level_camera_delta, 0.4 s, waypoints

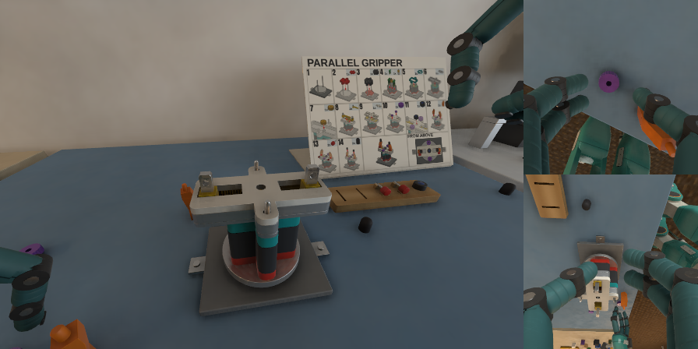R 209 25 183, -31 95 -5, 24 2 -97, 24, tips 0 -21 145, 12 20 147, -12 20 147. L -235 195 62, 1 100 1, 79 -1 62, 42, tips 0 30 145, 12 -29 146, -12 -29 147. Base. Head -9 30. Camera 248, 0 51 86, 100 0 0

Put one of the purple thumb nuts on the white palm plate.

R500500500500500500501t500500500i500500500m500499500 L502530498499501500501t500500500i500500501m500500500 B500500500 E501500
